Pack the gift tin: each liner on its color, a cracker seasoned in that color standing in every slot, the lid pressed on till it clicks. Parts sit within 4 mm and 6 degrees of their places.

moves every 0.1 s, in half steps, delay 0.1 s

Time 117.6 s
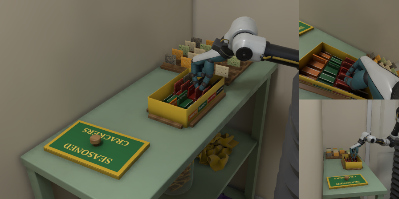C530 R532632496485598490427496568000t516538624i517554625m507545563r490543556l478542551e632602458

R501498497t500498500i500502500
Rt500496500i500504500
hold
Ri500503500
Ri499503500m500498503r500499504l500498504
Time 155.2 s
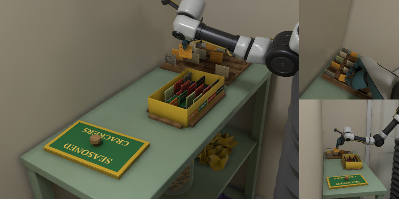C530 R526616547473594523554494584000t515539624i516554625m507544570r490540562l479539556e587596468

R479478437502456506500m500500497r500500497l500500498
R476488434502458506500
R476494432502458506500t502511496m500500497r500501497l500500498
R476498432502456506500
R478498434504458505500m500500497l500501498
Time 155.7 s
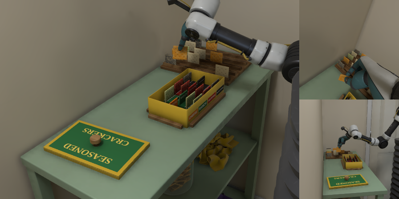C530 R520612532462592513521494598000t515538624i516554625m507544566r490540558l479539553e597601464

R478498434504458505500
R476498434502458506500m500501498r499501499
R474498433502456506500
R474498433502456506500r500501499l500501499
R476498432502456506500
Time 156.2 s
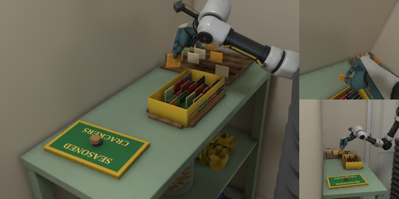C530 R514613516456590501486492599000t515539624i516554625m507545563r490541557l479540552e604605458

R476496434502458506500
R474496435502458506500r499502499l500501500
R474498435502458506500
R474498435502456506500
R474498433502456506500
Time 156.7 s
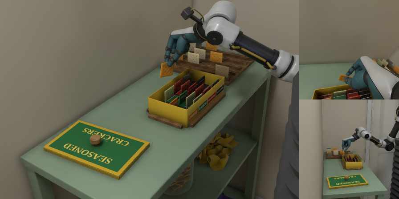C530 R508613500454588487454489588000t515539624i516554625m507545563r490543556l478542551e608607453

R470498430503456508500
R472506429502460506500
R478528446501472504500
R487550466501484502500
R496560487501492502500
